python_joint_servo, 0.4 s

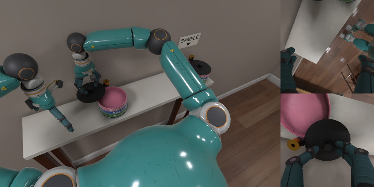R joints 140 31 -92 74 -64 85 145, 512 63 109, 0 -1 -100, -25 97 -1, 42, tips 0 -30 145, 12 30 147, -12 29 147. L joints 118 88 -58 128 -62 101 -78, 373 227 150, -1 1 -100, -87 -50 0, 126, tips 0 88 137, 12 -87 138, -12 -87 138. Torso joints 371. Base. Camera -36 116 651, 56 -35 -75, -47 -88 6
right.servo_j([2.446, 0.544, -1.607, 1.300, -1.109, 1.491, 2.534])
right.gripper.move(0.042)
right.move_thumb(0.000, -0.030, 0.145)
right.move_index(0.012, 0.030, 0.147)
right.move_middle(-0.012, 0.029, 0.147)
left.servo_j([2.067, 1.527, -1.019, 2.228, -1.086, 1.768, -1.362])
left.gripper.move(0.126)
left.move_thumb(0.000, 0.088, 0.137)
left.move_index(0.012, -0.087, 0.138)
left.move_middle(-0.012, -0.087, 0.138)
torso.move(0.371)
base.move(0.000, 0.000, 0.000)

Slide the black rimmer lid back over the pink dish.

right.servo_j([2.436, 0.549, -1.612, 1.319, -1.119, 1.474, 2.544])
right.gripper.move(0.035)
right.move_thumb(0.000, -0.025, 0.145)
right.move_index(0.012, 0.025, 0.147)
right.move_middle(-0.012, 0.023, 0.147)
